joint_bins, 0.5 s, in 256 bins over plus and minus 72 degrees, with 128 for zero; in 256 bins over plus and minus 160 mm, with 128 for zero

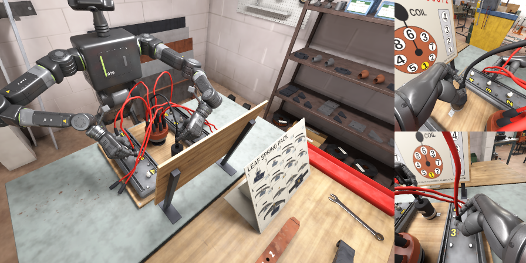R joints 71 63 -85 116 38 -37 105, 510 -170 137, 20 66 -73, 96 -27 2, 3, tips 15 35 123, 16 59 124, 7 45 63, -10 43 56, -22 41 51. L joints 80 17 -73 46 123 -63 -9, 600 1 187, -43 -54 -72, -77 64 -1, 2, tips 16 -35 123, 16 -60 124, 7 -45 62, -11 -43 56, -22 -42 51. Torso joints 325. Base. Camera 1071 -338 764, -52 51 -68, 66 75 5

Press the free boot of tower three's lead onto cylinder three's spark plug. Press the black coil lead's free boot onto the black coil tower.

122 127 128 126 121 131 131 0 128 128 128 128 128 128 128 128 128 128 128 128 128 128 128 125 127 129 127 127 129 125 0 128 128 128 128 128 128 128 128 128 128 128 128 128 128 128 128 128 128 128
